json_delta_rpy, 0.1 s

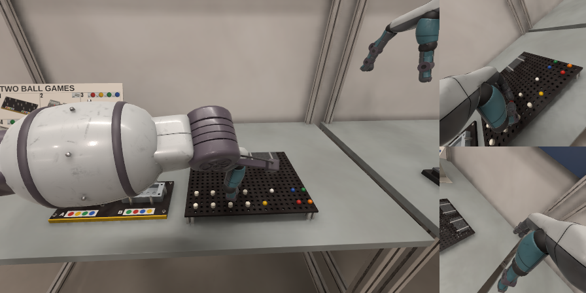R 603 -676 1138, 0 0 -100, 100 0 0, 119, tips 21 -14 152, 30 130 154, 6 130 155. L 615 -228 869, 3 -4 -100, -81 59 -4, 0, tips 24 -44 133, 27 -72 135, 9 -54 85. Base. Head -23 31. Camera 263 -35 1244, 79 -34 -52, -39 -92 0

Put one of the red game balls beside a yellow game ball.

{"left": {"position": {"x": 11.5, "y": 20.7, "z": -0.2}, "rotation": {"roll": -0.2, "pitch": -0.2, "yaw": -0.4}}}
